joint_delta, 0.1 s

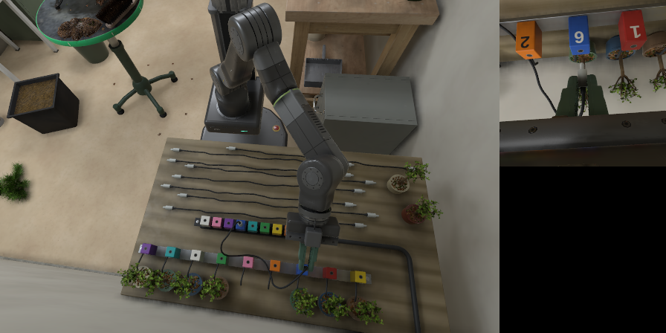R joints -36 41 61 -41 44 58, 742 307 101, 75 -2 -66, 2 100 0, 11. Torso joints 254. Base. Camera 785 221 740, -40 -11 -91, -11 99 -7

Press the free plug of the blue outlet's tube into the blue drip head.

R501502507495493508490 B500500500
